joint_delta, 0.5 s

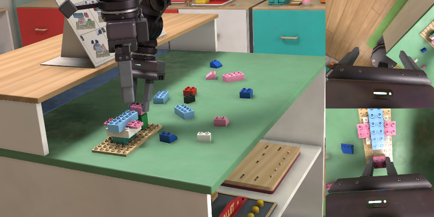R joints 91 28 -116 76 -49 10 67, 581 -116 67, 14 24 -96, 96 -27 7, 31. L joints 126 46 -128 98 -77 22 151, 492 282 246, 0 0 -100, 26 -97 0, 110. Torso joints 715. Base. Camera 241 1167 519, 20 -92 -33, -98 -18 -8

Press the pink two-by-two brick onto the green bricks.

R488440489414457555488469 L498498500497501501499500 B500500500
